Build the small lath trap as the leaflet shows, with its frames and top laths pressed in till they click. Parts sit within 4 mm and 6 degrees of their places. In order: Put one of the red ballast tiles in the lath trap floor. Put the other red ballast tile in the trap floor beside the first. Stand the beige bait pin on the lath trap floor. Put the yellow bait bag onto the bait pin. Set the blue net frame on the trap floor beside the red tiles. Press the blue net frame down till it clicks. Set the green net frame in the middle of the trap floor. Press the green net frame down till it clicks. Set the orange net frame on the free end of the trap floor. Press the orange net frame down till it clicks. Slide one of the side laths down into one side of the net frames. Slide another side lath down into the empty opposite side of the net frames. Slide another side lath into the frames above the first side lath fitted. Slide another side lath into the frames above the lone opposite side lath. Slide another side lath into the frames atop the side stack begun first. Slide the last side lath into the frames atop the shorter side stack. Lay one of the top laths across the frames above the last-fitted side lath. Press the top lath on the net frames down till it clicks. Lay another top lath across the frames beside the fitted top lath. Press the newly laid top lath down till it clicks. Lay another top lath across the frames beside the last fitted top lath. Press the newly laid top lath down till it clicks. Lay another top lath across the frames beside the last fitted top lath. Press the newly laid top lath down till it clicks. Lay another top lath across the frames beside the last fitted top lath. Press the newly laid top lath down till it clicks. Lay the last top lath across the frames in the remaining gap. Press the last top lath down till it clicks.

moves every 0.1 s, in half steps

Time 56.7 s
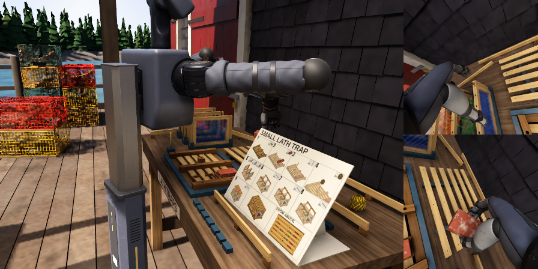C515 R569581561490600499545505589045t515516624i523576625m506576625r490543556l478542551e578511461 L529549647500600500419500441096t515512623i523394624m506394625r490460567l478461559e441539657

R482492521502488501500
R489494512
R495496504500498500500
hold
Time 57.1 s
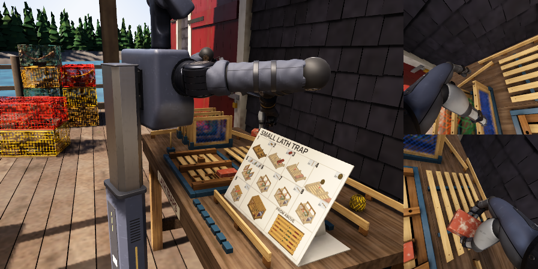C515 R567580563490600499541505591045t515516624i523576625m506576625r490543556l478542551e579510465 L529549647500600500419500441096t515512623i523394624m506394625r490460567l478461559e442539657

hold
hold
R500500500 B496500498
B484500494
B473500489
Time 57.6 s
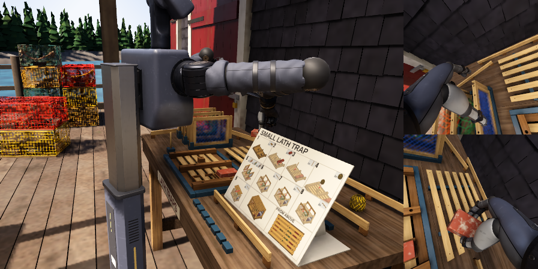C515 R566581562490599499541506591045t515516624i523576625m506576625r490543556l478542551e577511462 L529550646500600499419499442096t515512623i523394624m506394625r490460567l478461559e440539655

B470500488
B478500491
hold
hold
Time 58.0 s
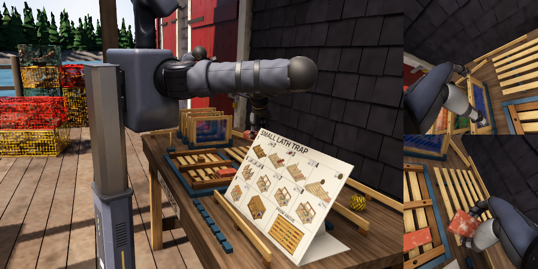C515 R557579551491600500544504590045t515516624i523576625m506576625r490543556l478542551e567511453 L521548636501600500417501444096t515512623i523394624m506394625r490460567l478461559e436539650

hold
hold
R493494496
hold
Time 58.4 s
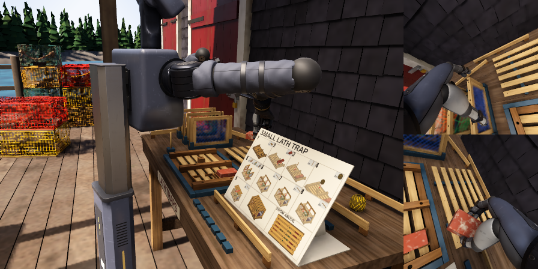C515 R559580553490599499544505590045t515516624i523576625m506576625r490543556l478542551e568511454 L524550638500600499417500444096t515512623i523394624m506394625r490460567l478461559e436539650

hold
hold
hold
hold
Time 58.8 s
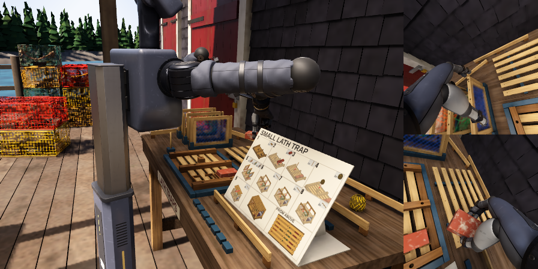C515 R559580553490600499544505590045t515516624i523576625m506576625r490543556l478542551e568511454 L523549638500600500417500444096t515512623i523394624m506394625r490460567l478461559e436539650

R476512493500492500500
R453526487500482500500
R435542485500472500500
R425552483500468500500
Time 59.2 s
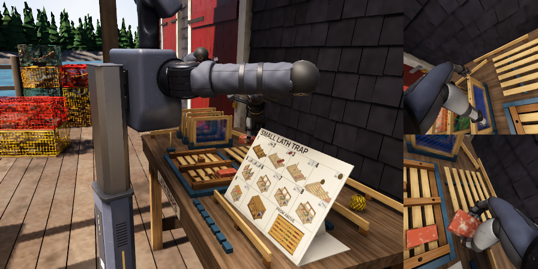C515 R550586551490600498532505595045t515516624i523576625m506576625r490543556l478542551e568514454 L523549638500600500417500444096t515512623i523394624m506394625r490460567l478461559e436539650

R418556482500466500500
R416556481502464501500e504528512
R417556480502464501500e504528519
R417554480500466500500
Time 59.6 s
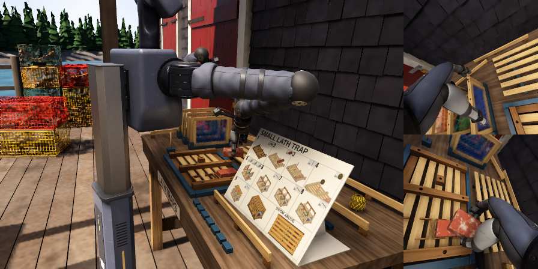C515 R532599547491600496506505600045t515516624i523576625m506576625r490543556l478542551e569521457 L523549638500600500417500444096t515512623i523394624m506394625r490460567l478461559e436539650

R419554481500466500500
R422554483500466500500
R429548483500470500500
R438540484502474501500
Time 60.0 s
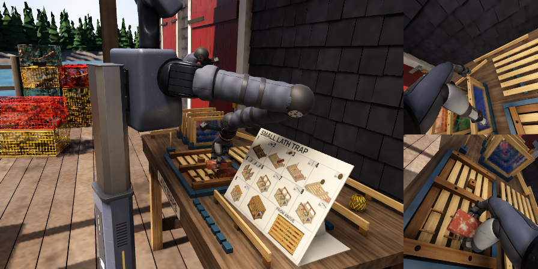C515 R515610543493600493481505598045t515516624i523576625m506576625r490543556l478542551e569531463 L523549638500600500417500444096t515512623i523394624m506394625r490460567l478461559e436539650

R449534487502478501500
R459528489500482500500
R471520492500488500500e499514523
R483512496500492500500e499508516
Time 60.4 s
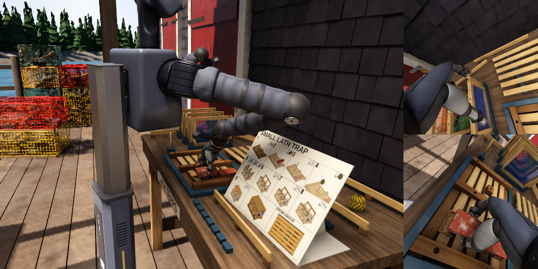C515 R506617540494600493468504595045t515516624i523576625m506576625r490543556l478542551e569536468 L523549638500600500417500444096t515512623i523394624m506394625r490460567l478461559e436539650

R493506500e500504507
hold
hold
hold
hold
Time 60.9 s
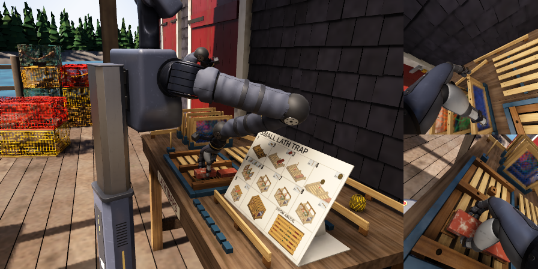C515 R505618540494600493466504594045t515516624i523576625m506576625r490543556l478542551e569537469 L523549638500600500417500444096t515512623i523394624m506394625r490460567l478461559e436539650

R499498497
R499500497499498502500
R498504499
R500506500500500500500
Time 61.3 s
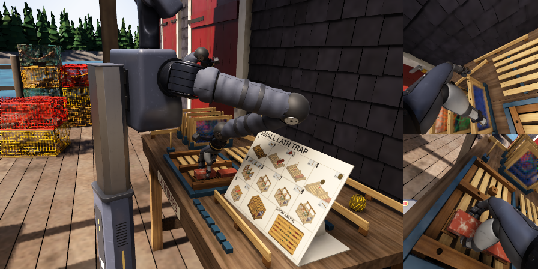C515 R505619540493599492465505594045t515516624i523576625m506576625r490543556l478542551e569537469 L523549638500600500417500444096t515512623i523394624m506394625r490460567l478461559e436539650

R498508499
R500508500
R500508500
R500508500
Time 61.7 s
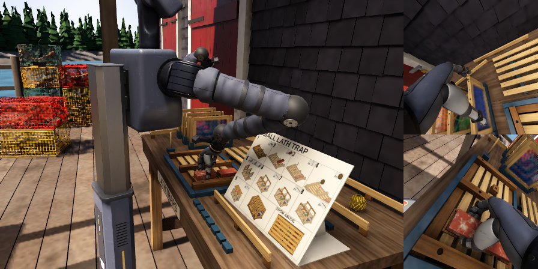C515 R505621540493600493465504594045t515516624i523576625m506576625r490543556l478542551e569538469 L523549638500600500417500444096t515512623i523394624m506394625r490460567l478461559e436539650

R498508499
R499510497
R500498500500500500500i499490499m501491499
R501498498
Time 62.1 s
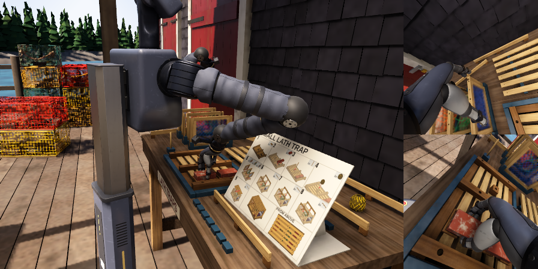C515 R505621540493600494465504594045t515516624i523576625m506576625r490543556l478542551e568539468 L523549638500600500417500444096t515512623i523394624m506394625r490460567l478461559e436539650

hold
hold
hold
R500498500498500499500
Rt501519496i499490498m500491497
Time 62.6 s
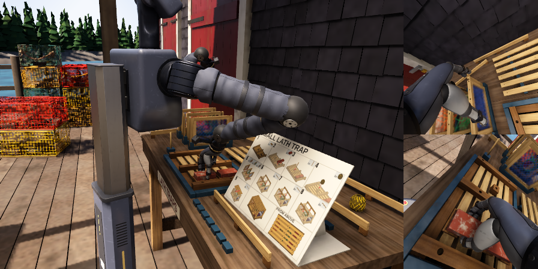C515 R505621540494600493465505594045t515516624i523576626m507576625r490543556l478542551e568539469 L523549638500600500417500444096t515512623i523394624m506394625r490460567l478461559e436539650

Rt500509499i500496499m500496499
R498500499t500499500i500501500m500501500
Rt500498500i500502500m500502500
Rt500497500i500503500m500503500
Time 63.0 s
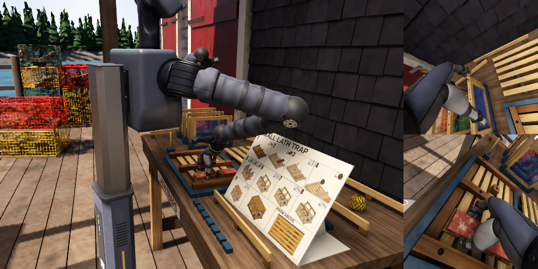C515 R505621540494600493465505594049t515513624i523578625m507578625r490543556l478542551e568539469 L523549638500600500417500444096t515512623i523394624m506394625r490460567l478461559e436539650

R500498500t500497500i500504500m500504500
Rt500496500i500506500m500505500r500499502l500499502
Rt500497500i500504500r500500504l501497503
Rt500499500m499502500r500499503l500498505
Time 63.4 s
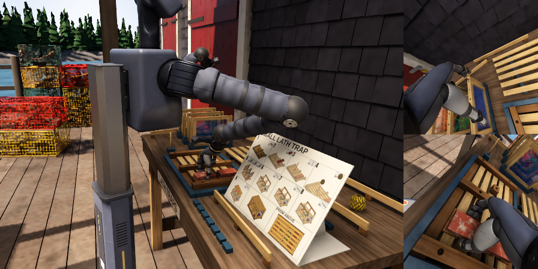C515 R505621540494600493465505594058t514510624i524583625m507583625r490543559l479539553e568539469 L523549638500600500417500444096t515512623i523394624m506394625r490460567l478461559e436539650

Rr500498506l500499503
Rr500498505l500500502 Lt500498501i500503501m500502500
R500482500r500500503l501500502 L484506499500506500500t500490501i500513501m500510500
R500458500r500500502 L463518501500516500500t500489501i500514501m500512500
